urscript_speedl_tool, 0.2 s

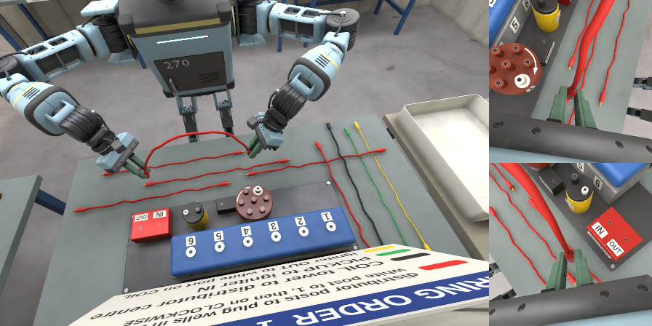R -337 598 355, 44 88 -17, -30 -3 -95, 14. L -3 604 427, -50 85 -17, -30 1 95, 14. Base. Camera 765, -4 84 54, 100 4 0

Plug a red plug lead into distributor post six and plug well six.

speedl(in_tool([0.205, 0.113, 0.078, -0.34, 0.31, 0.51]), a=5) # right
rq_move(255) # right
speedl(in_tool([0.026, -0.143, -0.011, 0.06, 0.34, -0.13]), a=5) # left
rq_move(255) # left
set_base([0.000, 0.000, 0.00])
